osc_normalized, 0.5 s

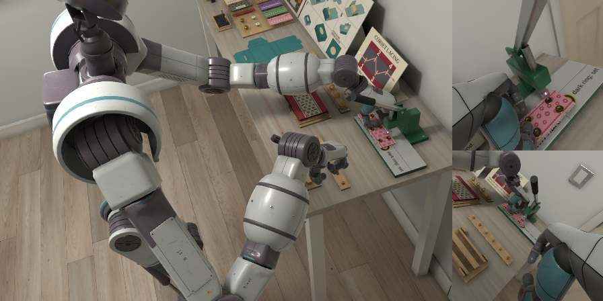R 538 -170 155, 1 0 -100, 94 35 0, 10, tips 24 36 133, 26 80 136, 8 55 93. L 828 65 21, -4 -14 -99, -94 33 -1, 8, tips 24 -38 133, 26 -79 135, 8 -55 93. Base. Camera 189 -1028 1293, 6 69 -72, 95 -26 -17

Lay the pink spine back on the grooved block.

[0.000, 0.000, 0.000, 0.000, 0.000, 0.000, 0.83, 0.000, 0.000, 0.000, 0.000, 0.000, 0.000, 0.000, 0.000, 0.000, 0.000, 0.000, 0.000, 0.000, 0.000, 0.000, 0.99, -0.003, -0.043, 0.000, 0.006, 0.053, 0.001, 0.000, 0.000, 0.000, 0.000, 0.000, 0.000]
